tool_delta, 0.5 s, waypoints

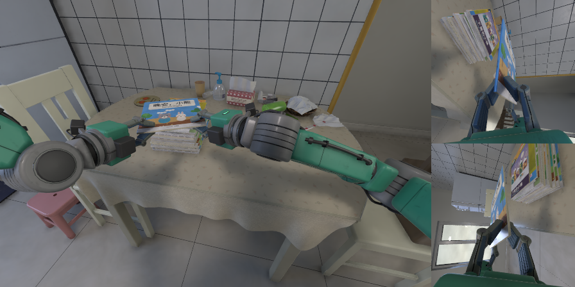R -49 244 403, -71 25 66, 18 97 -18, 5. L -165 244 378, 39 26 89, 9 -97 24, 6. Base. Camera 400, 0 61 79, 100 0 0

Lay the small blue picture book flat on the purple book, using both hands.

R500500501500500499495 L501500500500501501494 B587604422
